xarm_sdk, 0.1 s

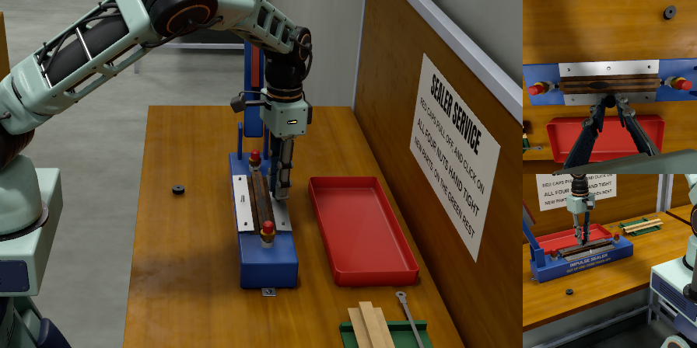R 496 207 101, 0 0 -100, -23 97 0, 24. Base. Camera 324 -1057 806, 9 88 -47, 100 -9 4
arm.set_servo_cartesian([496.2, 207.4, 101.4, -179.8, 0.1, -166.8])
arm.set_gripper_position(147)
base.move(0.0, 0.0, 0.0)

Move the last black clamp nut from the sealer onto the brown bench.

arm.set_servo_cartesian([496.2, 207.4, 105.0, -179.9, 0.1, -167.0])
arm.set_gripper_position(0)
